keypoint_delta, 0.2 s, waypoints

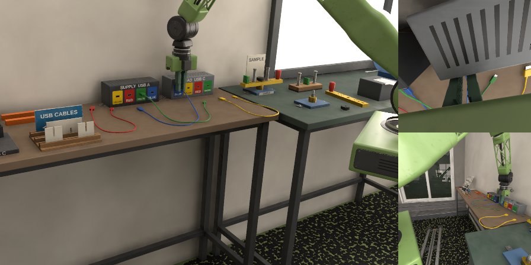R -47 458 1654, 0 100 0, 83 0 56, 11. Base. Camera 490, 2 35 94, 100 -5 0

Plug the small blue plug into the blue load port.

R500500500509500507492499495 B500500500
